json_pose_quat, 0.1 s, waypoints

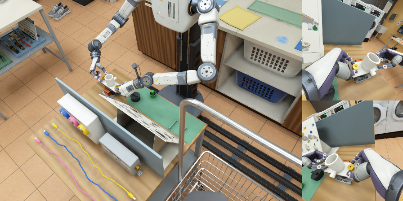R 562 -176 76, 0 81 -58, 100 -1 -1, 18, tips 15 24 124, 15 70 125, 6 44 74, -10 40 66, -22 39 59. L 562 -43 79, -4 -82 -58, -100 6 -1, 7, tips 13 -31 124, 16 -62 125, 6 -45 62, -10 -43 56, -22 -42 51. Base. Camera 1075 785 1146, -41 -45 -79, -65 75 -8
{"right": {"position": [0.562, -0.176, 0.076], "rotation": [0.324, -0.632, -0.625, -0.324], "gripper": 0.018, "thumb": [0.015, 0.024, 0.124], "index": [0.015, 0.070, 0.125], "middle": [0.006, 0.044, 0.074], "ring": [-0.010, 0.040, 0.066], "little": [-0.022, 0.039, 0.059]}, "left": {"position": [0.562, -0.043, 0.079], "rotation": [0.332, 0.609, -0.646, 0.317], "gripper": 0.007, "thumb": [0.013, -0.031, 0.124], "index": [0.016, -0.062, 0.125], "middle": [0.006, -0.045, 0.062], "ring": [-0.010, -0.043, 0.056], "little": [-0.022, -0.042, 0.051]}, "base": [0.000, 0.000, 0.000]}

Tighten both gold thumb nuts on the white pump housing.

{"right": {"position": [0.564, -0.176, 0.077], "rotation": [0.389, -0.472, -0.752, -0.246], "thumb": [0.015, 0.024, 0.125], "index": [0.015, 0.069, 0.125], "middle": [0.006, 0.044, 0.073], "ring": [-0.010, 0.041, 0.066], "little": [-0.021, 0.039, 0.059]}, "left": {"position": [0.562, -0.045, 0.079], "rotation": [0.334, 0.606, -0.649, 0.317], "gripper": 0.000, "thumb": [0.018, -0.070, 0.105], "index": [0.023, -0.026, 0.105], "middle": [0.006, -0.045, 0.063], "ring": [-0.010, -0.041, 0.056]}}
